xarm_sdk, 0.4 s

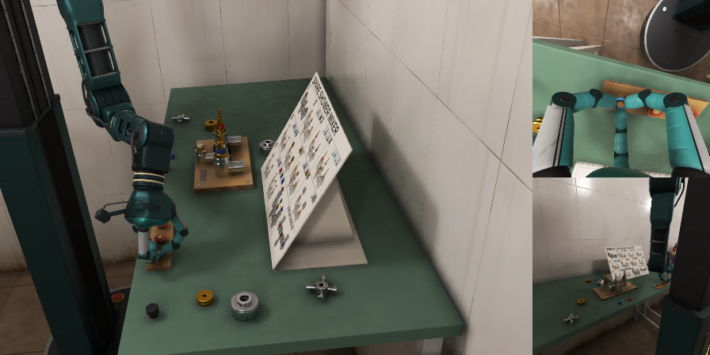R 261 -357 868, 0 -1 -100, 19 98 -1, 15, tips 0 -17 137, 13 7 137, -13 7 137. Base. Camera 519 -1222 1544, -3 86 -50, 100 0 -5
arm.set_servo_cartesian([261.0, -357.0, 868.0, -179.5, 0.3, 169.0])
arm.set_gripper_position(84)
arm.move_thumb(0.0, -16.9, 137.1)
arm.move_index(12.8, 7.4, 137.2)
arm.move_middle(-13.0, 7.5, 137.3)
base.move(0.0, 0.0, 0.0)

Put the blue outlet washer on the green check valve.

arm.set_servo_cartesian([261.2, -353.6, 876.1, -179.5, 0.2, 169.0])
arm.set_gripper_position(0)
arm.move_thumb(0.0, -13.8, 134.6)
arm.move_index(7.9, 4.5, 133.7)
arm.move_middle(-8.1, 4.6, 133.7)
